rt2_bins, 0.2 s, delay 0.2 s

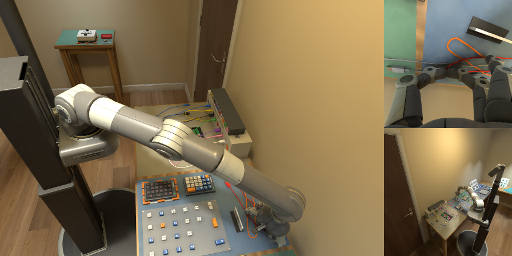R 626 -511 834, 14 10 -99, -3 99 10, 0, tips 0 -13 158, 30 94 177, 0 5 160, -30 94 176. Base. Camera 150 -727 1716, 33 66 -68, 92 -39 7

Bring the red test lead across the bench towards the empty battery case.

0 128 135 161 120 140 129 255 128 128 128 128 128 128 128 128 128 128 128 128 128 128 128
